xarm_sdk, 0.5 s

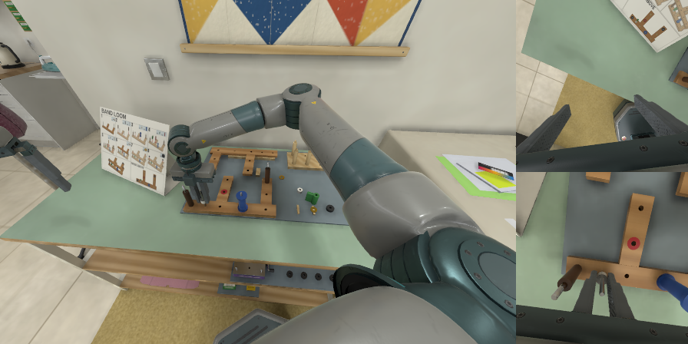R 578 -44 67, 0 0 -100, -53 -85 0, 21. L 632 337 251, 0 0 -100, 0 -100 0, 128. Base. Head -28 43. Camera 127 -38 589, 64 -34 -69, -47 -88 0
right.set_servo_cartesian([578.2, -43.9, 66.8, 179.9, 0.2, -32.0])
right.set_gripper_position(138)
left.set_servo_cartesian([632.0, 336.5, 251.3, 179.9, 0.1, 0.1])
left.set_gripper_position(850)
base.move(0.0, 0.0, 0.0)
head.move(-28.0, 43.3)

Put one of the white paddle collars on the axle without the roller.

right.set_servo_cartesian([578.0, -44.1, 41.3, 180.1, 0.0, -32.1])
right.set_gripper_position(0)
left.set_servo_cartesian([631.8, 336.7, 251.4, 180.0, 0.1, 0.1])
